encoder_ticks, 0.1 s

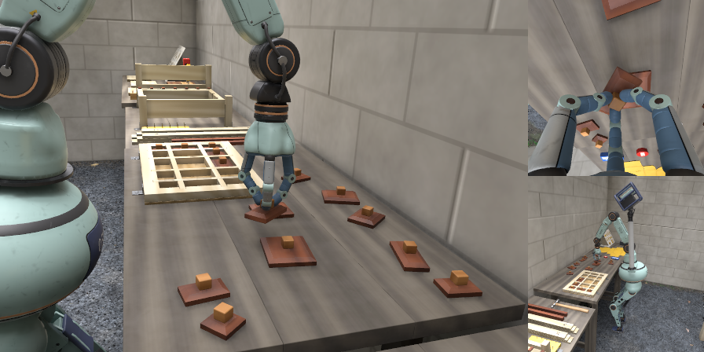R joints 6 20 125 -7 28 46, 364 -62 87, -2 -7 -100, 69 -72 4, 15, tips 0 -14 143, 15 6 144, -15 7 144. Torso joints 270. Base. Camera 125 -785 388, 29 90 -32, 96 -29 4
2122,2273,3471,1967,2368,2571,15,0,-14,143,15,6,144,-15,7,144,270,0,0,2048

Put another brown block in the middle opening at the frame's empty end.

2033,2261,3496,1938,2370,2776,0,0,-1,136,-12,-2,127,11,-3,127,270,0,0,2048
